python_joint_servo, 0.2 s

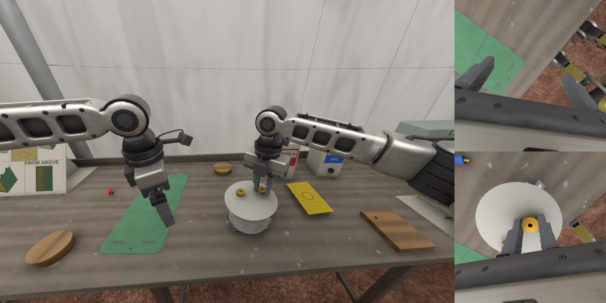R joints 91 23 -84 86 91 -97 94, 477 -76 145, 0 0 -100, -51 -86 0, 25. L joints 111 51 -99 119 105 -85 7, 381 168 183, 4 -8 -100, -87 -50 0, 110. Torso joints 409. Base. Camera 130 5 459, 88 6 -48, 6 -100 0
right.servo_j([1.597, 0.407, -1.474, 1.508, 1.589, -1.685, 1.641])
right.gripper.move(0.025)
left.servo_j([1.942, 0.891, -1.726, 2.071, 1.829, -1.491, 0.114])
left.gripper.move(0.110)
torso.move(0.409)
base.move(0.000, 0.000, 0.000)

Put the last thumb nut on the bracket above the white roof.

right.servo_j([1.588, 0.406, -1.477, 1.510, 1.576, -1.675, 2.173])
right.gripper.move(0.001)
left.servo_j([1.934, 0.893, -1.732, 2.073, 1.820, -1.483, 0.113])
torso.move(0.412)
